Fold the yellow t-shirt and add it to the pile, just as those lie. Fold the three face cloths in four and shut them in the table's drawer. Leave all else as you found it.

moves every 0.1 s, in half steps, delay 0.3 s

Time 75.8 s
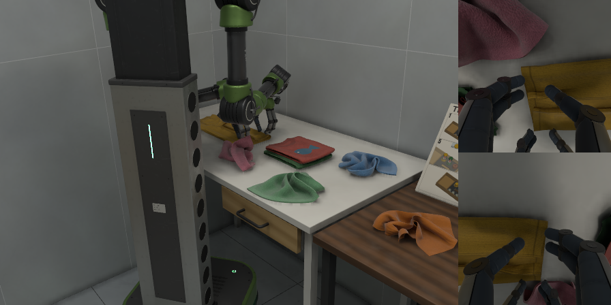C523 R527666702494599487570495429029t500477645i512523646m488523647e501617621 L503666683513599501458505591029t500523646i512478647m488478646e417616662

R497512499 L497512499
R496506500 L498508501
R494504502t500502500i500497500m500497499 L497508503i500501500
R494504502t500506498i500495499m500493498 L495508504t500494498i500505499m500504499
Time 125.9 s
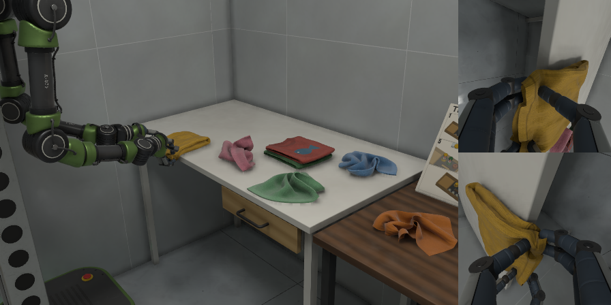C523 R434676663525570567475572435012t500487642i512516644m488515644e362616556 L415675687554569547553428545011t500513642i512485644m488485644e296617655

Lm500499501
Rt500497501i500501501m500501501 L500498500t500503501m500498501
Rt500500501i500500501m500500501 Lt500500501m500500501
Rt500506498i500496499m500496499 Lt500493498i500505499m500506499
R498498499t500511496i500491497m500491497 Lt500486494i500511497m500511496
Lt500486494i500511497m500511496
Rt500511496i500490497m500490497 Lt500485493i500513495m500512495
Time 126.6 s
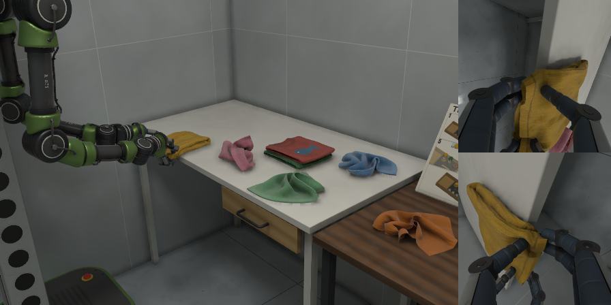C523 R434675663525570567475572435018t500483645i512518646m488518646e362616555 L415675687554569547553428545018t500517644i512482646m488482646e296617655

Rt500511496i500491497m500491497 L498498499t500488495i500510496
Rt500514493i500488495m500488495 L498496499t500486494i500512496m500512496
R500496500t500515492i500487495m500487495 Lt500485493i500512495m500513495
Rt500515492 Li500513495
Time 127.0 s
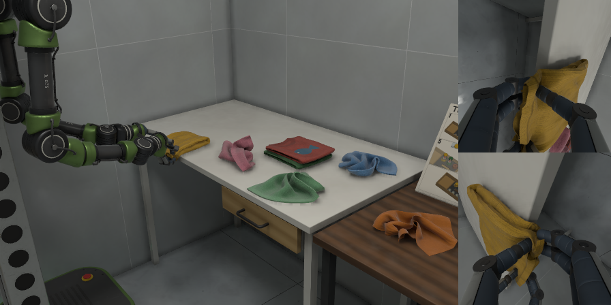C523 R434675663525570567475572435002t500492642i512511644m488510644e362616555 L415675687554569547553428545002t500508641i512489644m488489644e296617655

Lt500484492m500513495
hold
Rm500487494
Rt500515492i500487494m500487494 Li500514494m500514494
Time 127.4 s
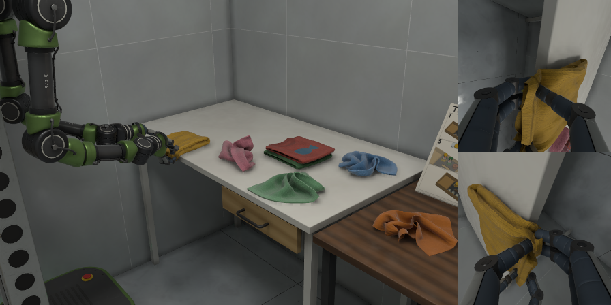C523 R434675663525570567475572435000t500493642i512509644m488509644e362616555 L415675687554569547553428545002t500508642i512489644m488490644e295617655

R497498500
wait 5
R498488499499500502500 L500488500499500502500
R500476500498500503500 L500476500498500503500
R502460501496500505500 L502458501496500505500
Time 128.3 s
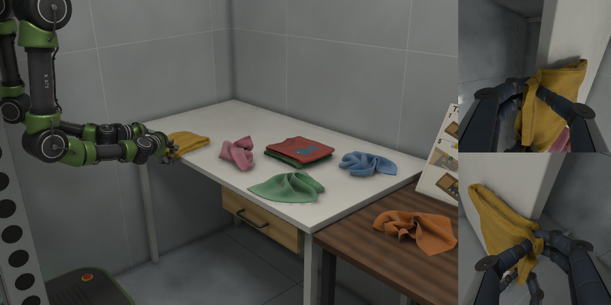C523 R434675663525570567475572435000t500494642i512509644m488509644e362616555 L415675687554569547553428545001t500508642i512489644m488490645e295617655

R505450504495500506500 L502448504495500506500
R508440506494500508500 L507440508494500508500
R511436509493500509500 L509436507493500509500
R514434511493500509500 L514434511493500509500
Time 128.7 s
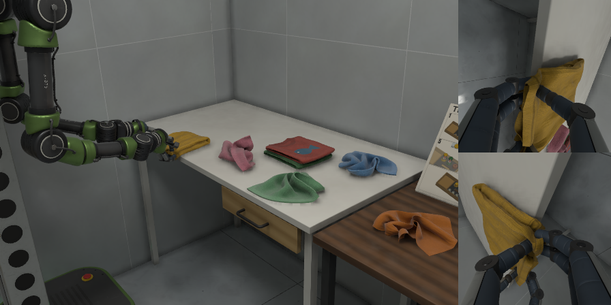C523 R434671663524571566474570434000t500494641i512509644m488509644e361616555 L416671687553571546554430546001t500508642i512489644m488490645e294617655

R517436514493500509500m500486494 L517434514493500509500
R522438515493500509500 L522436517493500509500
R525440517493500509500 L523438519493500509500
R528442520493502509500 L525444520494500508500
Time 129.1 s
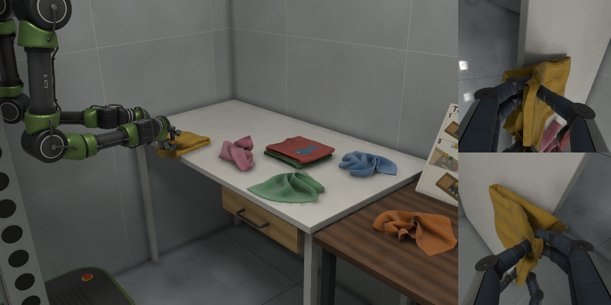C523 R436661665520575563471566431000t500494641i512509644m488509644e362616555 L417660689549576543558435549001t500508642i512489644m488490645e294617654

R525450520493502509500 L528448520494500508500
R522460517 L522460517495500506500
R517470514496500505500 L517470514496500505500
R509482507 L508482509
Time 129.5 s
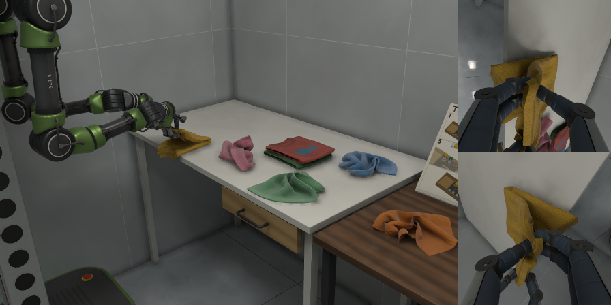C523 R440650668515579560467561428000t500494641i512509644m488509645e366617560 L422649692544581539561441552001t500508642i512489645m488490645e300617654

L503490502
hold
hold
hold
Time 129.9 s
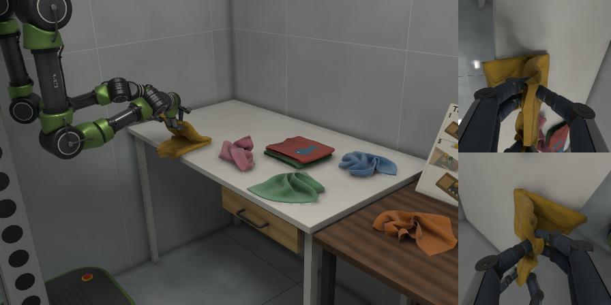C523 R444644671513581557465558426000t500494641i512509644m488509645e370617565 L425644695542583537563444554001t500508642i512489645m488490645e306617655

hold
R497500500
hold
R497498500
hold
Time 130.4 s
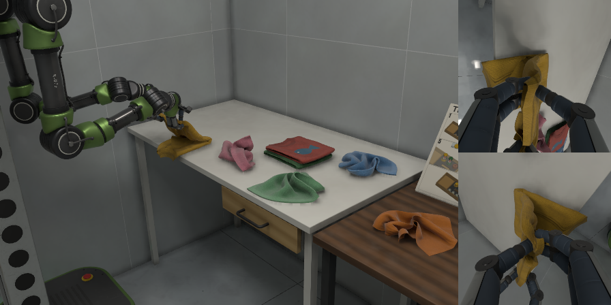C523 R444644671513581557465557426000t500494641i512509644m488509645e370617565 L425643695542583537563444554001t500508642i512489645m488490645e306617655

hold
R502492504499500502500 L503492502499500502500
R508484509498498503500 L508484509498500503500
R518474517496498505500 L516474515496498505500
R524468521495496506500 L522468520495496506500
R530460529494496508500 L527462527494494508500
R535456533493494509500 L530458529493494509500
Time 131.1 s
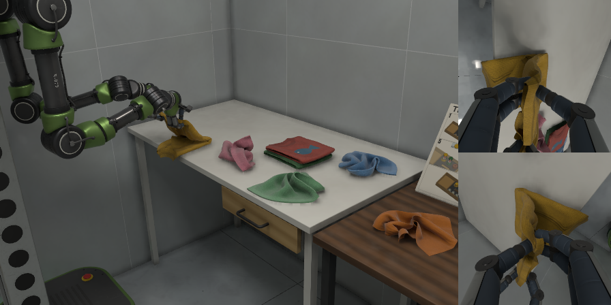C523 R444643672512582557464557426000t500494641i512509644m488509645e371617566 L426642696541584536564445554001t500508642i512489645m488490645e307617655

R537456537493494509500 L532458533493496509500
R539458538493494509500 L534460535493496509500
R539460541492496507500 L535462536494494508500
R539462541492496507500 L536464539494494508500
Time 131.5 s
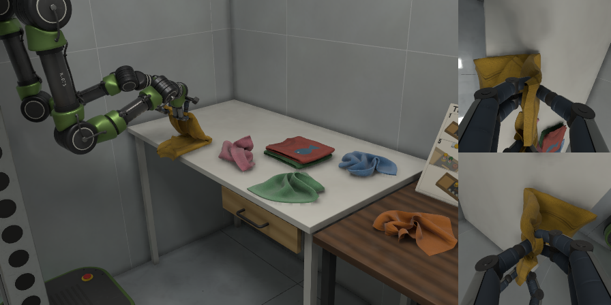C523 R450636677506584554464552423000t500494641i512509644m488509645e379617574 L431636700536587534564450558001t500508642i512489645m488490645e317617656

R540466542495494506500 L536466539495494506500
R542470544495494506500 L536470541495494506500
R544472545495494506500 L536472541493494505500t500484492
R542472546493496505500 L538472543493496505500
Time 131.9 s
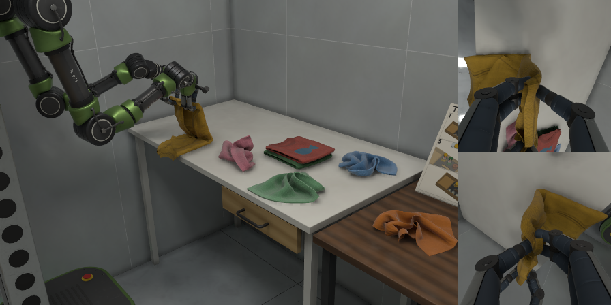C523 R457630684500587550464546419000t500494641i512509644m488509645e391614585 L437630707530590531565457562001t500508642i512489645m488490645e329614660

R539476544496496505500 L534476540493496505500
R533480539496496505500 L531480535496496505500
R525486530 L523486529498496503500
R518488522496498502500 L517488521499498502500
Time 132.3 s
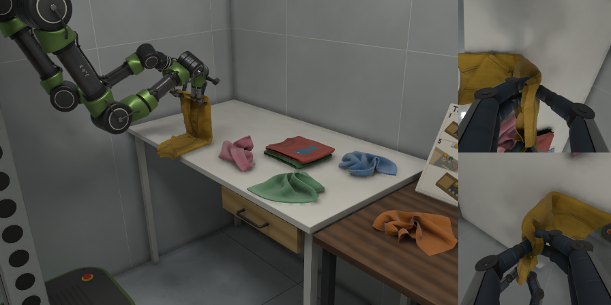C523 R465625692495588547465542416000t500494641i512509644m488509645e402609595 L444625714525592529565462566001t500507642i512489645m488489645e341610665

R508494512 L508492512
R503494505500500500500 L502494504
L497498500500500500500
hold
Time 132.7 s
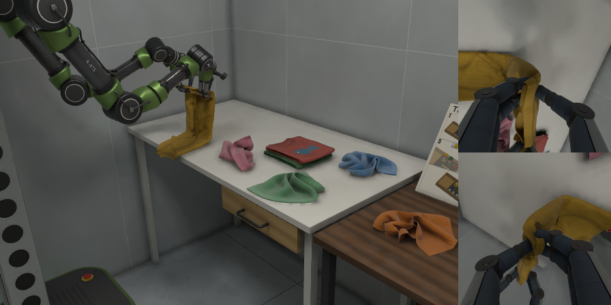C523 R471622699491589544466539415000t500494641i512509644m488509645e409604602 L449622720522594527564465568001t500507642i512489645m488489645e348606668

hold
hold
hold
hold
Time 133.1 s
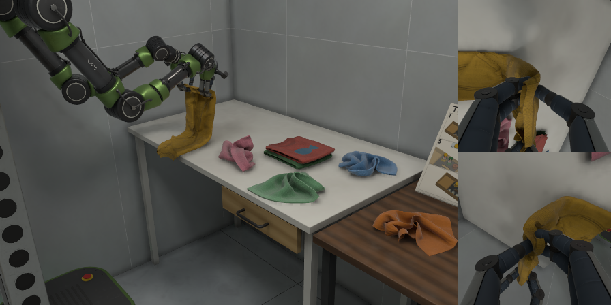C523 R471622700491589544465539415000t500494641i512509644m488509645e410603602 L450622721522594527564465568001t500507642i512489645m488489645e349605669

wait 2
R502508501 L504508501
R508518503501500498500 L511516506501500498500
R509526505502500497500 L514526508
R509530502504500495500 L514528508502500497500
R499524494505500494500 L506524499504500495500
R490518484505500494500 L493518489506500492500
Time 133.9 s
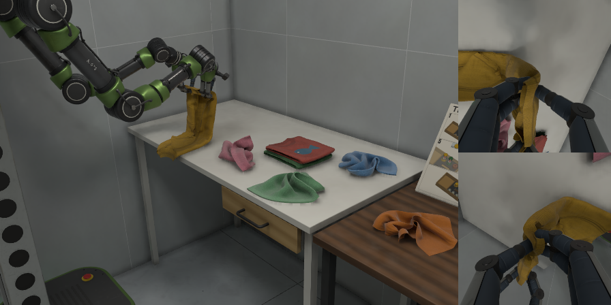C523 R472624700492589545466539415000t500494641i512509644m488509645e410603603 L451624722522594527564465568001t500507642i512489645m488489645e349605669

R469512468508502493500 L471512469509500492500
R451508453508502493500 L453510453509502492500
R438508443509502492500 L439508441509502492500
R435510441509500492500 L435510441507502491500
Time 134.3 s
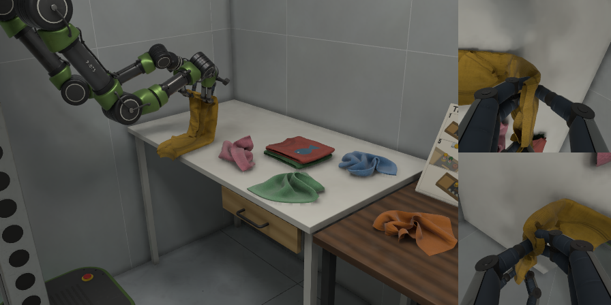C523 R472629699495588547467543416000t500494641i512509644m488509645e408605600 L452628721525592530563461567001t500507642i512489645m488489645e348606668

R440518444507500491500 L440516444507502491500
R446524449507502491500 L446524449509502492500
R451530453507502491500 L451532453509500492500
R452536454509502492500 L452538454509500492500
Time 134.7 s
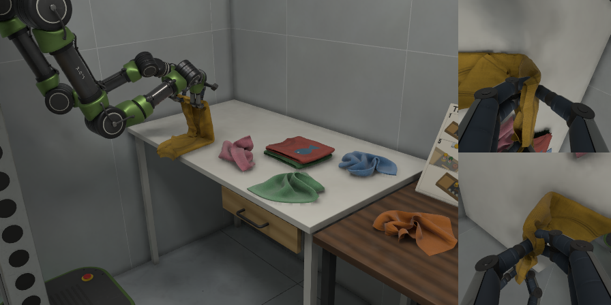C523 R462630689500585552469549419000t500494641i512509644m488509645e397612590 L442630711531589534561454564001t500507642i512489645m488489645e335612662

R455542457509500492500 L454542455507502491500
R458544459509500492500 L457544458507502491500
R460550460509500492500 L460548460509502492500
R463554463510502490500 L463552463510502490500
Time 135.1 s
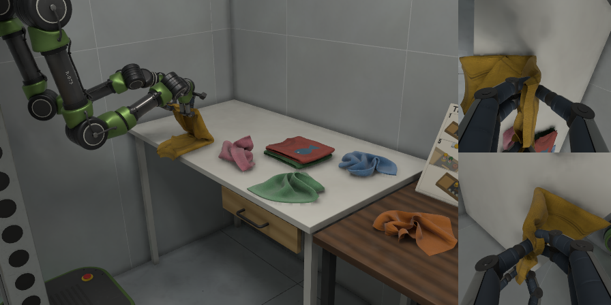C523 R453636680505583556471555422000t500494641i512509644m488509645e385616579 L433636703536585539559447561001t500508642i512489645m488489645e321616657

R466558465509502489500 L465558467510502490500
R470560471509502489500 L470562471509502489500
R473562476510502490500 L473564476509502489500
R479564481510502490500 L478566480507502491500
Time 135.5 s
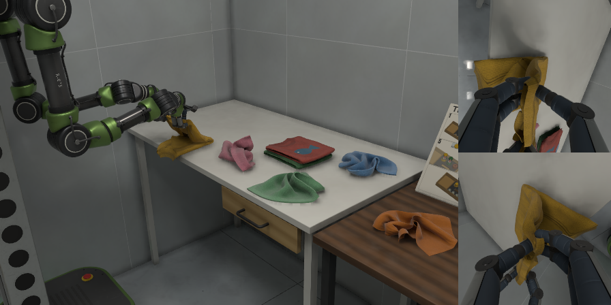C523 R447644674509579560473560425000t500494641i512509644m488509645e374617569 L427644697540581543557441558001t500508642i512489645m488489645e309617655

R484562485507502491500 L482562483507502491500
R487558487506500492500 L487558487507502491500
R490550490506500492500 L490550490506500492500
R493542492505502494500 L492544494505500494500
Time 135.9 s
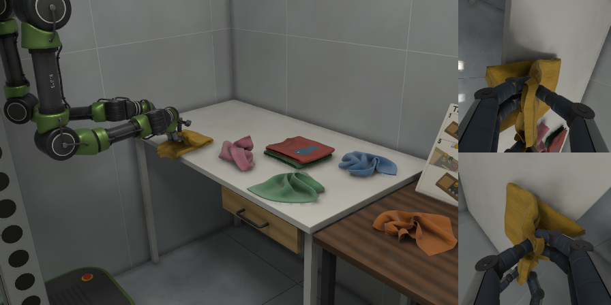C523 R442657670516574565477567430000t500494641i512509644m488508645e367617562 L422657692546575547553434553001t500508642i512489645m488490645e301617654

R495534496505502494500 L497534495504500495500
R497526498 L497526498
R498516499 L498516499501500498500
R498506499 L498506499501500498500
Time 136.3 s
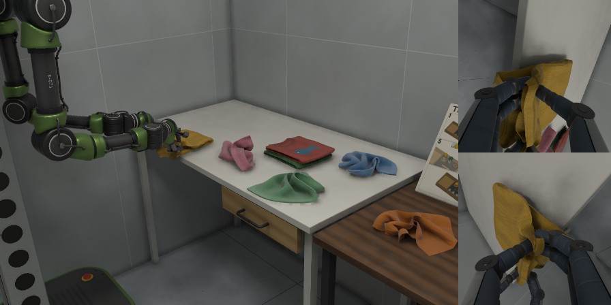C523 R441666668519571568479570432000t500494641i512509644m488508644e366617561 L420666690550571550550429550001t500508642i512489645m488490645e300617655

hold
hold
hold
hold
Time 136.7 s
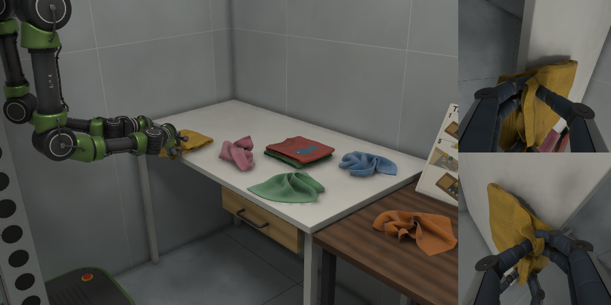C523 R441669668520570569480571433000t500494641i512509644m488508644e366617561 L420669690551570550549428549001t500508642i512489645m488490645e301617655

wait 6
R495498496 L494498498
R491498495m500487494 L491498495
R489496494t500509496i500492497m500492497 L489496494t500489495i500510496m500510496
R489496494t500497501i500502500m500502500 L491496493t500502500i500500499m500499500
R492494494t500487504i500510502m500510502 L492494494t500511503i500493502m500492502
R494494495i500509502m500509502 L495494496t500511503i500492502
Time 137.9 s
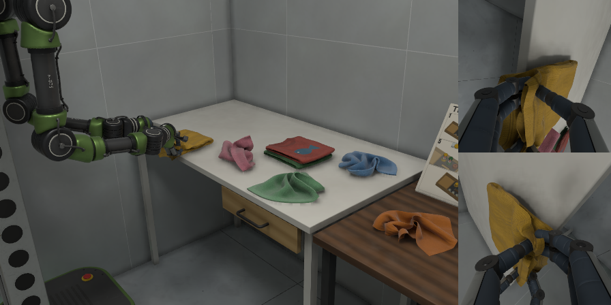C523 R440669668520570568480571433000t500494641i512509644m488508644e365617561 L420669690551570551549428549001t500508642i512489645m488490645e300617655

R497492498t500484503i500513502m500512502 L497492498t500515503i500489502m500489502
R497492498t500493501i500506501m500506501 L497492498t500506501i500495501m500495501
R497492498t500494500i500506500m500506500 L495494496t500506500i500494500m500494500
R494494495t500497500m500504500 L494496495
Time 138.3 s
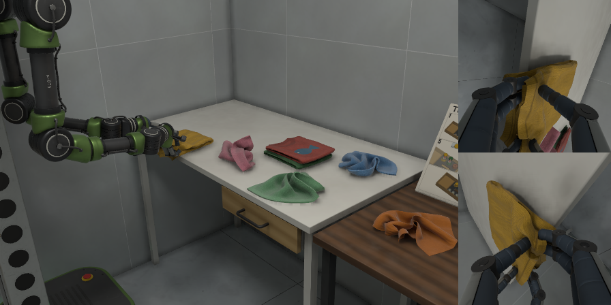C523 R439668667520570568480571433013t500485645i512515646m488515646e364617559 L419668689551570551549428549014t500516645i512485646m488484646e299617655

R491496493i500503500 L492496494
R487498490t500497500i500503500m500503500 L489496491t500503500i500497500m500497500
R482500488 L484498488t500502500
R477500484t500497500i500504500m500504500 L477500484t500503500i500496500m500496500
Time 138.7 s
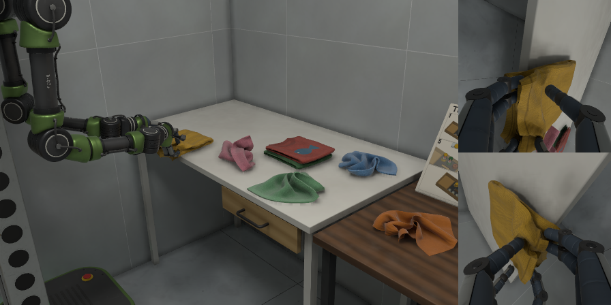C523 R438667666520570569480571433030t500476645i512523646m488523647e364616559 L418667688551570551549428549030t500524646i512477647m488477647e298617655

R472500480m500503500 L472502480i500497500m500497500
R469502475t500496500i500504500m500504500 L470502476t500503500i500496500m500496500
R467504471i500503500 L470502474t500503500i500497500
R465504467t500496500i500504500m500503500 L470504471500502500500t500504500i500497500m500497500
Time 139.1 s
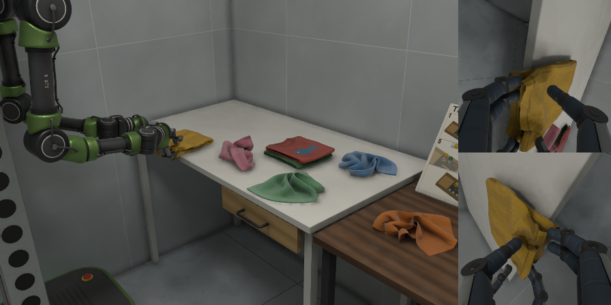C523 R436667664520570568480571433036t500473646i512526646m488526647e361616556 L416667686551570551549428549036t500527646i512474647m488474647e296617655

R463506466501502498500t500497500i500504500m500504500 L469506468t500504500i500496500m500496500
R463508463t500497500i500504500 L472510465500502500500
R469510465500502500500t500496500i500504500m500504500 L476512466500502500500t500504500i500495500m500495500
R475512470500502500500t500496500m500504500 L482514471
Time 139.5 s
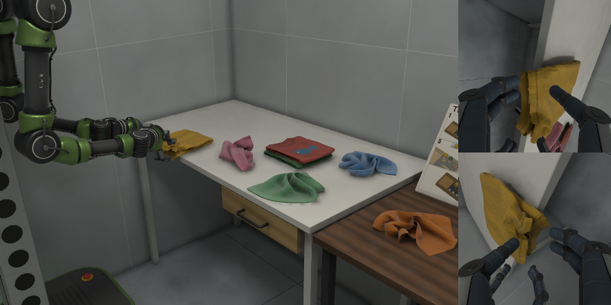C523 R430667659520570569480571433044t500469646i512530646m488530647e357614552 L410667682551570550549428549043t500531646i512470647m488471647e291616656

R483518479t500495500i500504500m500505500 L488518480500502500500t500505500i500495500m500495500
R492522491i500504500 L495524491
R497526498t500496500i500504500m500504500 L498528499t500504500i500496500m500496500
R502528501t500497500i500504500m500503500 L503528502t500504500i500497500m500496500
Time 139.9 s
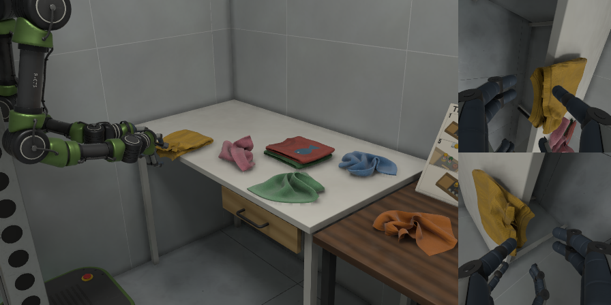C523 R424669653521570568479572433052t500465646i512534646m488534647e352612546 L406669676552570550550428548052t500535646i512466647m488466647e289616658

R503528502m500503500 L505524504i500497500m500497500
R505522504 L505520504
R505512504t500499500 Li500499500
hold
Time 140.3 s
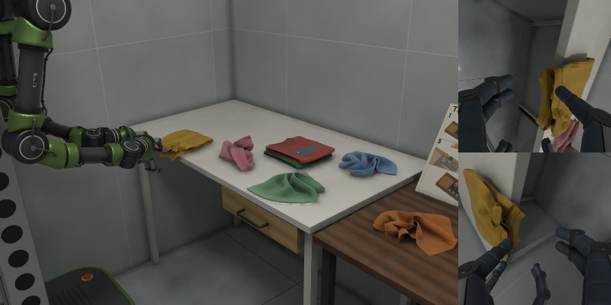C523 R423674652522570568479572433061t500460646i512538646m488538647e352612547 L406674675552569550550428548061t500539646i512462647m488462647e290616658

hold
hold
R499498502500502500500t500498500i500502500m500502500 L502500501500504500500t500502500i500498500m500498500
R502498504503504500500t500496500i500504500m500504500 L503500502501506498500t500504500i500496500m500496500
